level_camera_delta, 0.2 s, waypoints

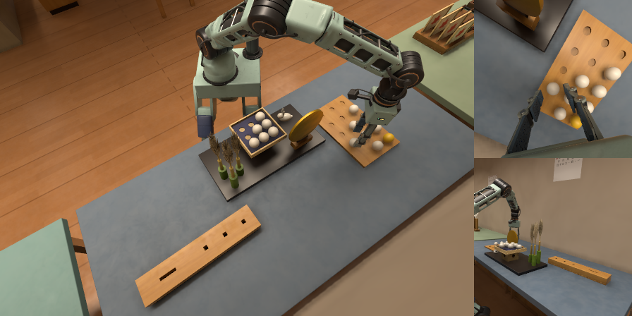R 373 698 447, -1 100 0, 21 0 98, 52. Base. Camera 772, -7 88 47, 100 8 0

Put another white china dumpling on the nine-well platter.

R499512499 B500500500
